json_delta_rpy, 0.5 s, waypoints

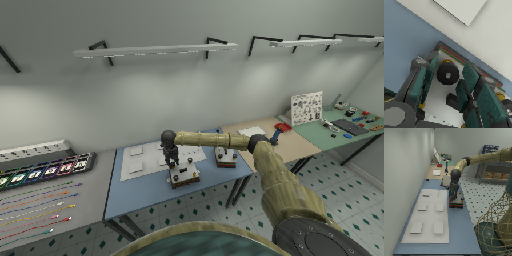R 653 -69 112, 0 0 -100, 27 -96 0, 38. Base. Camera 131 -28 830, 73 -25 -64, -32 -95 0

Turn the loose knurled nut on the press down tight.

{"arm": {"position": {"x": -0.3, "y": 0.5, "z": 0.5}, "rotation": {"roll": -0.1, "pitch": -0.2, "yaw": 60.3}}}
